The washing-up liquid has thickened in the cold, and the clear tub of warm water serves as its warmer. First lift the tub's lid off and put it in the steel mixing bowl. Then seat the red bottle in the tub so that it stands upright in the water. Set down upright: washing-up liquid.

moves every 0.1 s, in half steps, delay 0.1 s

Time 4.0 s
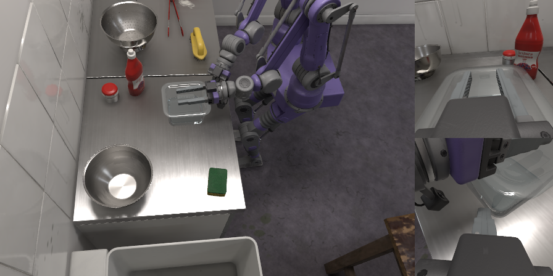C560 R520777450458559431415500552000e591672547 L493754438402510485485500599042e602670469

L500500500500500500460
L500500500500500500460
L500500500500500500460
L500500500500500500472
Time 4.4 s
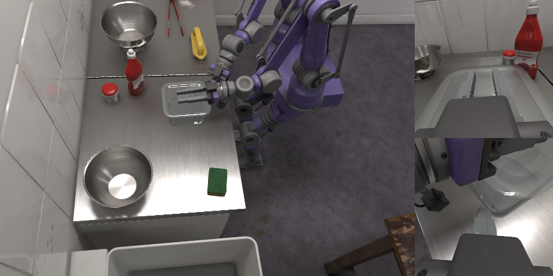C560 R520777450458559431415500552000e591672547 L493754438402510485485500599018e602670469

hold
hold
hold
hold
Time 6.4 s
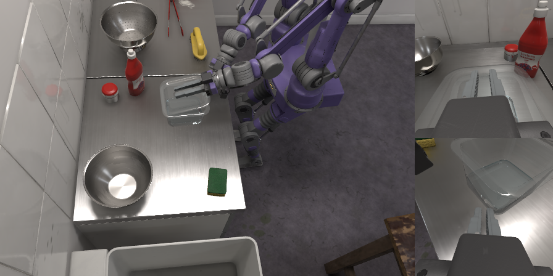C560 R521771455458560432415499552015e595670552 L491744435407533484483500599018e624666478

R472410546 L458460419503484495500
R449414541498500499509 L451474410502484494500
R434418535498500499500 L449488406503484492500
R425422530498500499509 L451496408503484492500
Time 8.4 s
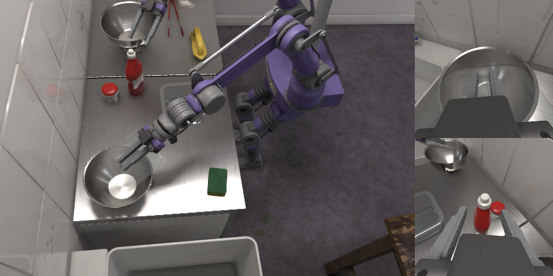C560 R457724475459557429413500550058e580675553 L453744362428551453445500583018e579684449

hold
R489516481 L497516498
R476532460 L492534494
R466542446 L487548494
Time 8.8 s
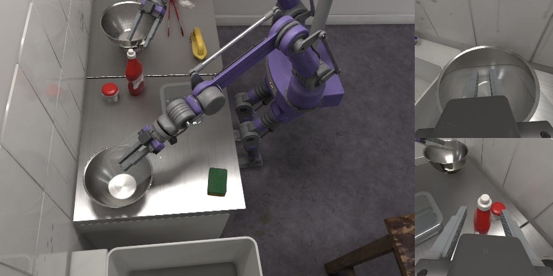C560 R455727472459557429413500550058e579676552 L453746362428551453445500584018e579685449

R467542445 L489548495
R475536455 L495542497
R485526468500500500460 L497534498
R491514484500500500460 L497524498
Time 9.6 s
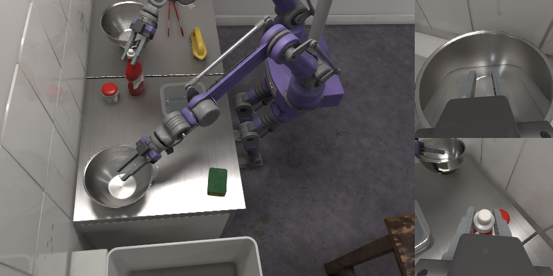C560 R448736460459557429413500550030e568684545 L450759360428551453445500584033e574690445

hold
hold
hold
hold
R501476503500500500500 L509480504
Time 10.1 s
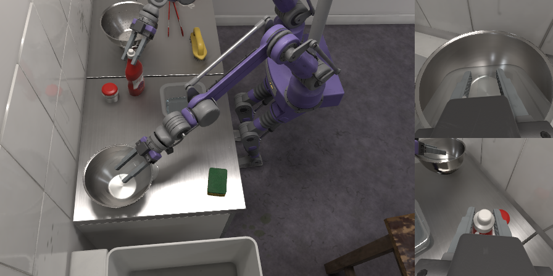C560 R448736460459557429413500550030e568683545 L450759360428551453445500584042e574690445

R499448504 L520458506
R505418503499500502500 L537440505
R514400500498500503500 L553436504
R528396490499500504500 L569442500
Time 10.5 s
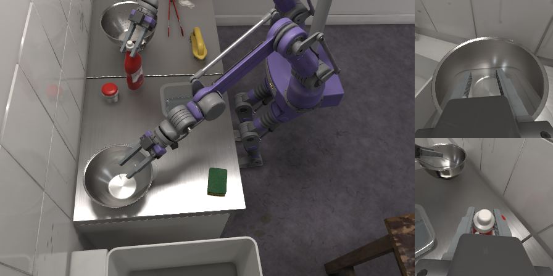C560 R449721461459557429413499549030e571682546 L457748361428551453445500584042e581683449

R540402479499502504500 L580450495
R554414466498504503500 L584456493
R569430457499504502500 L579460493
R581450450501504503500 L568464495
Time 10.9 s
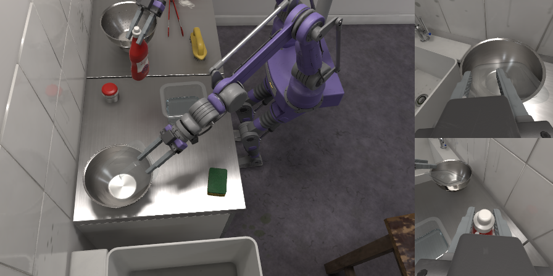C560 R460703454456556430414497551030e579677547 L474739360428551453445500584042e593675456

R586468446 L553470496
R591486445500502500500 L528482497
R593502446499500497500
R595514448501496496500 L500500500
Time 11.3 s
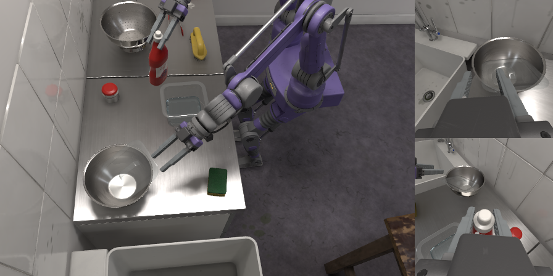C560 R477699444455556431415496553030e587673548 L481734360428551453445500584042e597673458

R591522453499496494500
R580524462499496494500
R562520472499494497500
R533512486
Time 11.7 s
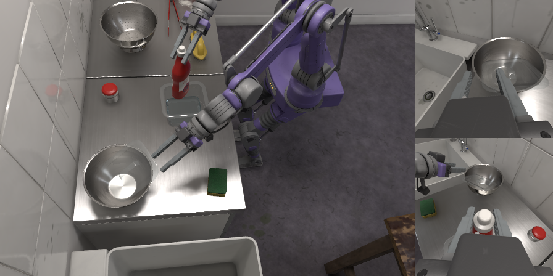C560 R496705434459557429413500550030e595670552 L481735360428551453445500584042e597673459

hold
hold
hold
R502520501
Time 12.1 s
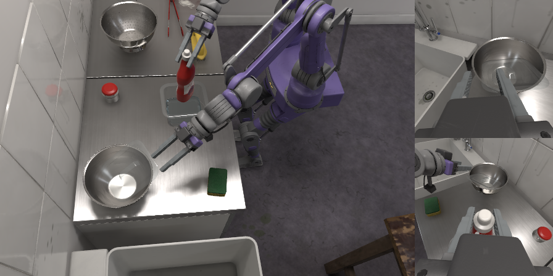C560 R498705433459557429413500549030e596670552 L481735360428551453445500584042e597673459

R502544501
R500562500
R500570500
R502572501
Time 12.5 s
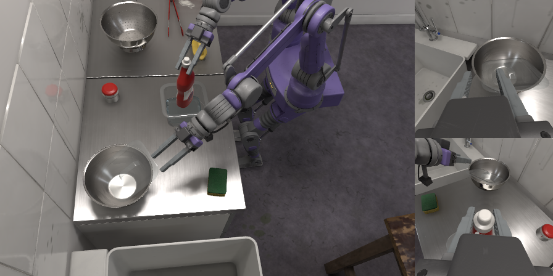C560 R498718433459557428413500549030e595670552 L481735360428551453445500584042e597673458

R501568503
R501560503
R502548501
R502534501
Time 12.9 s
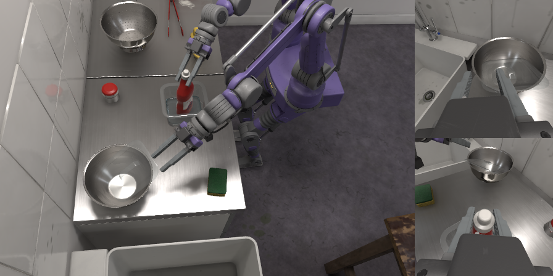C560 R498731433459557428413500549030e594671550 L481735360428551453445500584042e597673459

R502526501501500498535
R502514501
R500504500
hold
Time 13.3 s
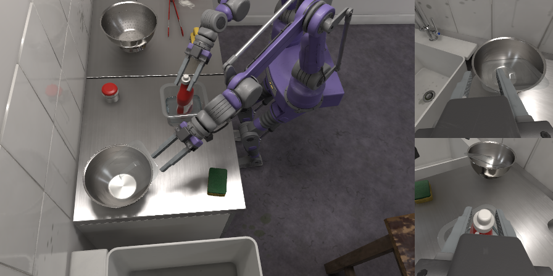C560 R498735433460557429413500549054e593671549 L481735360428551453445500584042e597673458

hold
hold
hold
hold
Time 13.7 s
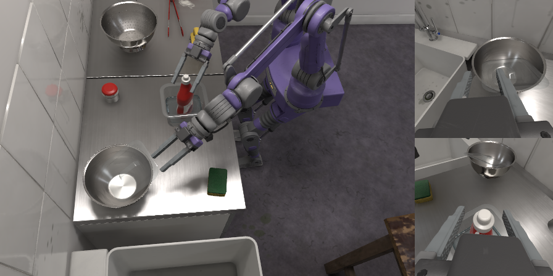C560 R498735433460557429413500549065e593671549 L481735360428551453445500584042e597673458

R511482519500500500506
R521462538500500500511
R531444551
R533436555500500500504
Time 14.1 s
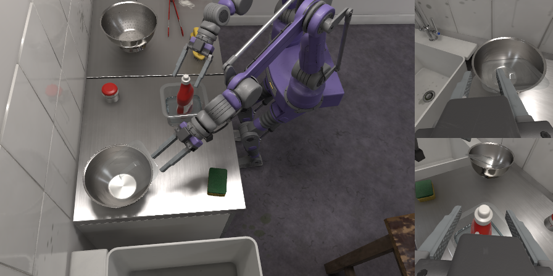C560 R502728440460558429413500549076e599669556 L481735360428551453445500584042e597673458

R532434557
R530436553
R525442545
R520454535
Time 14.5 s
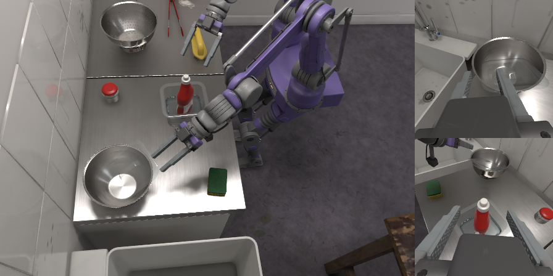C560 R508714451460558429413500549080e609667566 L481735360428551453445500584042e597673458

R511474519
hold
hold
hold
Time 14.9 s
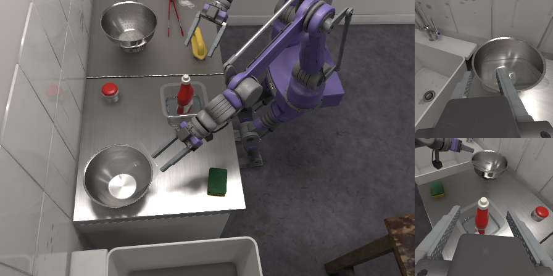C560 R509711454460558429413500549080e612667568 L481735360428551453445500584042e597673459

R500500500
hold
hold
hold
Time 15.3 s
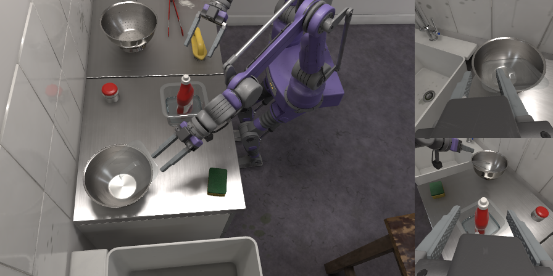C560 R509711454460558429413500549080e612667568 L481735360428551453445500584042e597673459

hold
hold
hold
hold
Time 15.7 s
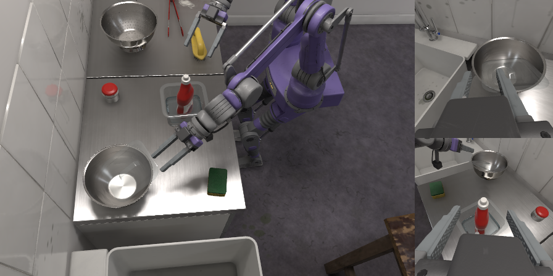C560 R509711454460558429413500549080e612667568 L481735360428551453445500584042e597673458

hold
hold
hold
hold
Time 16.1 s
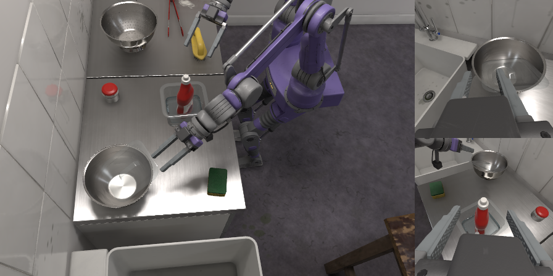C560 R509711454460558429413500549080e612667568 L481735360428551453445500584042e597673458

done
